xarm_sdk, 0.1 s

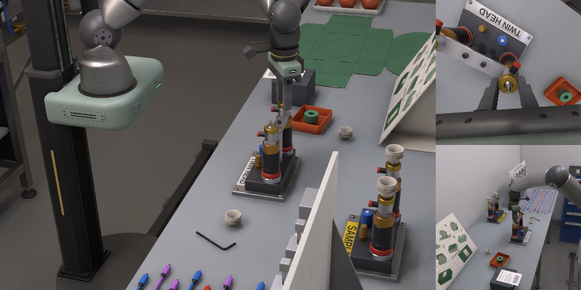R 565 -77 185, 0 0 -100, -56 83 0, 29. Base. Camera 940 -1644 999, -29 82 -50, 95 31 -4
arm.set_servo_cartesian([565.2, -77.5, 185.4, -180.0, 0.2, -146.1])
arm.set_gripper_position(228)
base.move(0.0, 0.0, 0.0)

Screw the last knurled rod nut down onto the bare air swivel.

arm.set_servo_cartesian([564.9, -77.4, 185.7, -180.0, 0.2, -166.6])
arm.set_gripper_position(0)
base.move(0.0, 0.2, 0.0)
